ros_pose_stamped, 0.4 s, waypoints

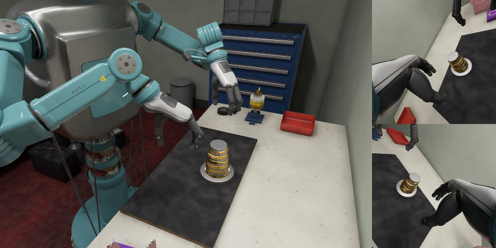R 502 -125 183, 0 0 -100, 91 42 0, 65, tips 15 7 125, 21 87 126, 4 87 125. L 507 119 182, 1 0 -100, -91 42 -1, 67, tips 15 -6 124, 21 -88 125, 4 -88 125. Base. Camera 814 -545 541, -48 71 -50, 83 55 -2
right_pose: {position: {x: 0.5016, y: -0.1251, z: 0.1826}, orientation: {x: -0.537, y: -0.843, z: -0.001, w: 0.001}}
right_gripper: {position: 0.0652}
right_thumb: {thumb_x: 0.0146, thumb_y: 0.0066, thumb_z: 0.1246}
right_index: {index_x: 0.0211, index_y: 0.0868, index_z: 0.1258}
right_middle: {middle_x: 0.0039, middle_y: 0.0867, middle_z: 0.1254}
left_pose: {position: {x: 0.5072, y: 0.1194, z: 0.1819}, orientation: {x: -0.538, y: 0.843, z: -0.003, w: 0.002}}
left_gripper: {position: 0.0666}
left_thumb: {thumb_x: 0.0152, thumb_y: -0.0060, thumb_z: 0.1242}
left_index: {index_x: 0.0210, index_y: -0.0875, index_z: 0.1251}
left_middle: {middle_x: 0.0039, middle_y: -0.0876, middle_z: 0.1254}
base: {forward: 0.0000, left: 0.0000, turn_left: 0.000}

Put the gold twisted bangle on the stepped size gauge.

right_pose: {position: {x: 0.5023, y: -0.1246, z: 0.1821}, orientation: {x: -0.537, y: -0.843, z: 0.000, w: 0.001}}
right_gripper: {position: 0.0654}
right_thumb: {thumb_x: 0.0139, thumb_y: 0.0055, thumb_z: 0.1246}
right_index: {index_x: 0.0210, index_y: 0.0861, index_z: 0.1258}
right_middle: {middle_x: 0.0040, middle_y: 0.0864, middle_z: 0.1254}
left_pose: {position: {x: 0.5020, y: 0.1343, z: 0.1823}, orientation: {x: -0.537, y: 0.843, z: 0.001, w: -0.001}}
left_gripper: {position: 0.0672}
left_thumb: {thumb_x: 0.0144, thumb_y: -0.0054, thumb_z: 0.1242}
left_index: {index_x: 0.0210, index_y: -0.0877, index_z: 0.1251}
left_middle: {middle_x: 0.0039, middle_y: -0.0878, middle_z: 0.1254}
base: {forward: 0.0002, left: -0.0002, turn_left: 0.000}
